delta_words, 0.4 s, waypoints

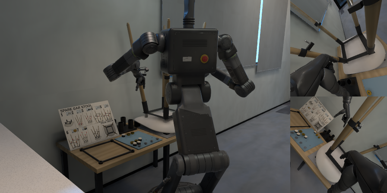R 355 357 1840, 0 99 11, -85 -6 53, 72, tips 15 -12 123, 15 105 124, 6 43 75, -10 40 66, -22 39 60. L -38 347 1934, -9 100 2, -48 -3 -88, 71, tips 15 12 123, 15 -105 124, 6 -44 74, -10 -40 66, -21 -39 59. Base. Camera 1266, 0 21 98, 100 0 0

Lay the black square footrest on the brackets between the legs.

R left 1 tipaway 0 open 1t500500500i500500500m500500501r500500500l500500500 L left 1 tipaway 0 open 1t500499500i500500500m500500500r500500500l500500500 B480554552
